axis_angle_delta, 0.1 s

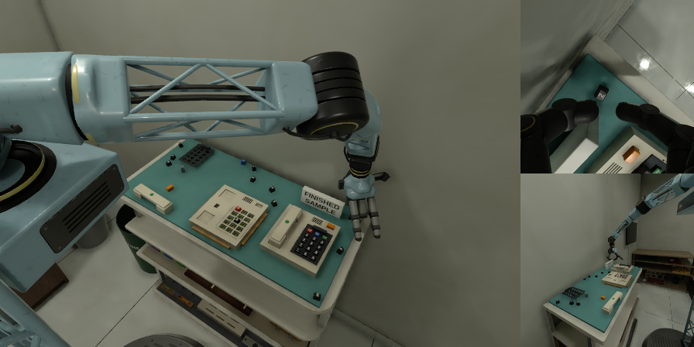R 706 -520 65, 1 -14 -99, -89 -45 5, 19, tips 0 -22 158, 30 125 157, 0 20 160, -30 125 157. Base. Camera -98 -452 896, 69 25 -68, 37 -93 3

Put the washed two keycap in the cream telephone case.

position: 0.1 -0.1 -1.2; rotation: -0.90 -0.42 0.08 0.7; gripper: 1.9; thumb: 0.0 0.0 0.0; index: 0.0 -0.1 0.0; middle: 0.0 0.0 0.0; ring: 0.0 0.0 0.0
base: 0.0 0.0 0.0
